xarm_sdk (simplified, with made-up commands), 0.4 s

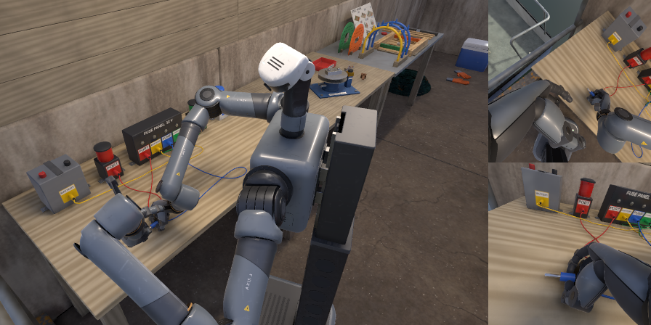R 487 108 -1, 23 35 -91, 79 -62 -3, 5, tips 18 30 107, 25 60 109, 6 44 74, -13 40 66. L 363 265 241, -12 -84 -52, -57 -37 73, 48, tips 17 -2 124, 28 -90 125, 6 -44 75, -13 -40 66. Base. Camera -74 740 898, 26 -74 -61, -94 -33 0
right.set_servo_cartesian([487.3, 107.7, -0.9, -177.8, -24.6, 51.0])
right.set_gripper_position(43)
right.move_thumb(17.7, 30.5, 107.2)
right.move_index(25.1, 59.7, 109.1)
right.move_middle(5.6, 43.9, 74.5)
right.move_ring(-13.1, 40.4, 66.3)
left.set_servo_cartesian([362.9, 265.5, 240.5, 125.4, -25.8, -25.2])
left.set_gripper_position(429)
left.move_thumb(17.1, -2.2, 123.9)
left.move_index(27.6, -90.4, 124.6)
left.move_middle(5.6, -43.9, 75.3)
left.move_ring(-13.1, -40.0, 66.4)
base.move(0.0, 0.0, 0.0)

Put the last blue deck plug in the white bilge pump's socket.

right.set_servo_cartesian([488.0, 107.1, -5.2, -177.9, -24.6, 51.0])
right.set_gripper_position(0)
right.move_thumb(17.8, 37.7, 104.1)
right.move_index(24.1, 50.8, 103.9)
right.move_middle(5.6, 43.9, 70.0)
right.move_ring(-13.2, 40.4, 61.9)
left.set_servo_cartesian([363.4, 265.4, 240.4, 125.4, -25.8, -25.2])
left.set_gripper_position(430)
left.move_thumb(17.5, -3.0, 123.6)
left.move_index(27.2, -90.6, 124.6)
left.move_middle(5.6, -43.6, 75.4)
left.move_ring(-13.2, -40.0, 66.1)
base.move(0.1, 0.0, 0.0)
